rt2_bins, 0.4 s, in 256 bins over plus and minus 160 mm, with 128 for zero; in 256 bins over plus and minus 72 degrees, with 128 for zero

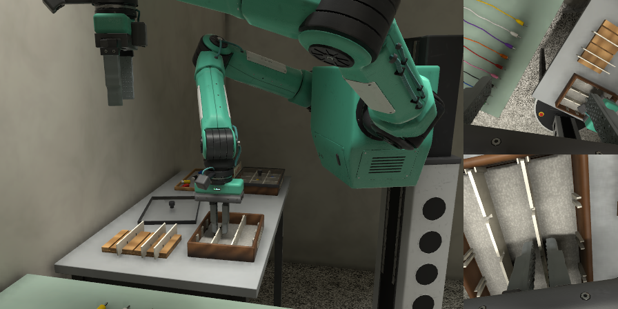R 450 118 33, 0 0 -100, 96 -29 0, 14. L 623 343 374, 0 0 -100, 0 -100 0, 110. Camera 508 1000 419, -10 -97 -22, -99 10 -1

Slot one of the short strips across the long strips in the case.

0 133 129 149 128 128 128 222 128 128 128 128 128 128 0
